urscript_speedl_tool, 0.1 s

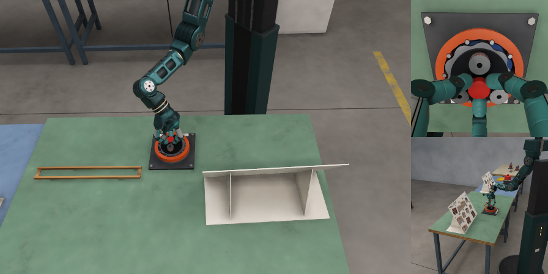R -170 974 797, 0 100 0, -86 0 51, 22, tips 0 -18 152, 15 9 152, -18 11 152. Base. Camera 1859, -3 77 64, 100 4 0

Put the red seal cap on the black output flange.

speedl(in_tool([-0.008, -0.002, 0.029, 0.00, 0.00, 0.09]), a=5)
rq_move(243)
set_thumb([0.000, 0.000, 0.000])
set_index([0.000, 0.000, 0.000])
set_middle([0.000, 0.000, 0.000])
set_base([0.000, 0.000, 0.00])
